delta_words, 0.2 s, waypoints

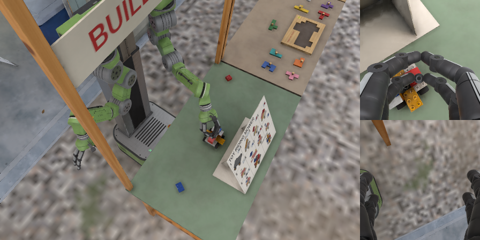R -448 1244 475, -1 94 -35, -73 -24 -63, 126, tips 18 -74 147, 18 74 147, -18 74 147, -18 -74 147. L 165 1249 604, 24 78 -57, -92 0 -40, 0, tips 18 7 146, 18 -6 146, -18 -15 147, -18 13 147. Base. Camera 1387, 0 87 48, 100 0 0

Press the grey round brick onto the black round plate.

R right 0 tipaway 0 L right 8 down 10 away 11 ccw 2t500498499i500503499m500506498r500494498 B500500500
